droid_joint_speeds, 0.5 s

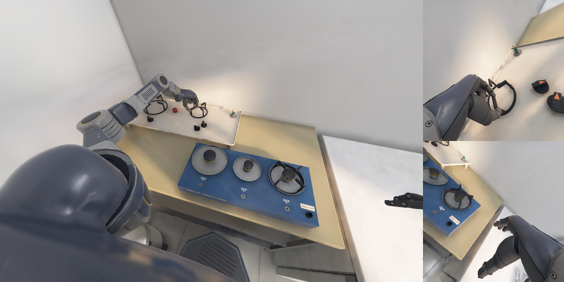R joints 86 57 -47 119 77 -103 -7, 368 -349 225, 0 0 -100, 94 34 0, 96, tips 15 -12 123, 21 106 124, 4 106 125, -13 107 122, -28 104 102. L joints 60 77 -81 48 107 -53 -48, 635 443 112, 14 -6 -99, -90 41 -15, 15, tips 15 -26 124, 15 -69 125, 6 -43 64, -10 -41 57, -21 -41 52. Torso joints 635. Base. Head 28 50. Camera 101 36 611, 57 30 -77, 47 -88 0

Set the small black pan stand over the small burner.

[0.00, 0.00, 0.00, 0.00, 0.00, 0.00, 0.00, 0.00, 0.000, 0.000, 0.000, 0.000, 0.000, 0.000, 0.000, 0.000, 0.000, 0.000, 0.000, 0.000, 0.000, 0.000, 0.000, 0.02, 0.04, 0.02, 0.04, -0.01, -0.03, 0.05, 1.00, 0.000, 0.000, 0.000, 0.000, 0.000, 0.000, 0.000, 0.000, 0.000, 0.001, -0.003, -0.001, -0.001, -0.003, -0.001, 0.000, 0.000, 0.000, 0.000, 0.00, 0.00]
